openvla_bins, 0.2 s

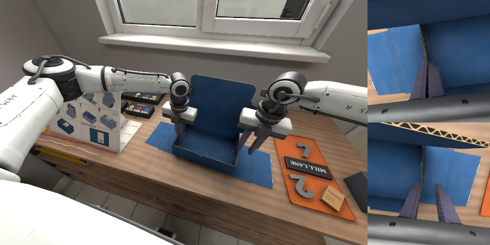R 232 99 481, -2 69 72, 92 29 -25, 29. L -17 62 588, 0 71 71, 92 27 -27, 2. Base. Camera 1277, 0 -70 -71

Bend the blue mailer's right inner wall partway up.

157 138 121 130 124 132 70 128 128 128 128 128 128 0 128 128 128
